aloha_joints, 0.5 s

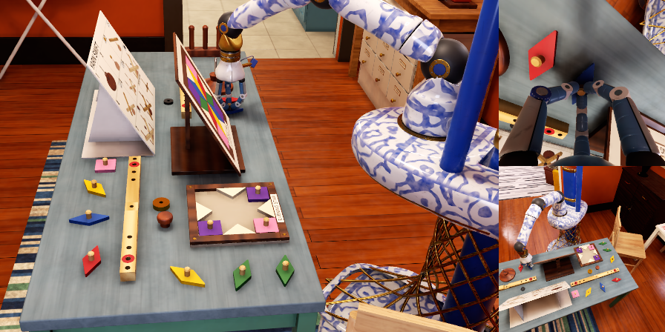R joints -9 65 -4 61 3 55 -133, 651 58 28, 0 -1 -100, -74 67 0, 9, tips 0 -14 145, 10 6 145, -10 6 144. Torso joints 518. Base. Camera -387 1296 834, 51 -67 -54, -78 -63 4
[-0.158, 1.126, -0.074, 1.065, 0.055, 0.965, -2.317, 0.06, 0.000, -0.014, 0.145, 0.010, 0.006, 0.145, -0.010, 0.006, 0.144, 0.518, 0.000, 0.000, 0.000]

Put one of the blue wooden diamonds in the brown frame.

[-0.183, 0.921, -0.060, 1.317, 0.034, 0.922, -2.316, 0.00, 0.000, -0.008, 0.143, 0.003, 0.001, 0.140, -0.003, 0.002, 0.141, 0.518, 0.000, 0.000, 0.000]
